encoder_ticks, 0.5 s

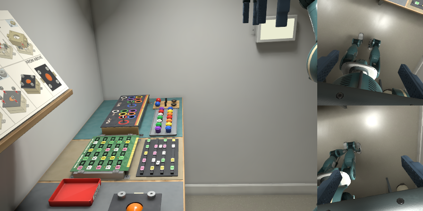R joints 14 129 21 95 -44 115 -161, 275 -391 1413, 0 0 -100, 0 -100 0, 110. L joints 157 4 -117 69 -23 103 -125, 351 1 1438, 0 0 -100, 0 -100 0, 110. Torso joints 506. Base. Camera 596 650 1482, 3 -94 -34, -100 -1 -7
2202,3516,2283,3134,1551,3358,216,110,3829,2094,718,2828,1784,3216,630,110,506,0,0,2048

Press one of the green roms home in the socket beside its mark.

2200,3516,2283,3132,1551,3358,215,110,3828,2092,718,2825,1784,3217,629,110,506,94,-63,2064
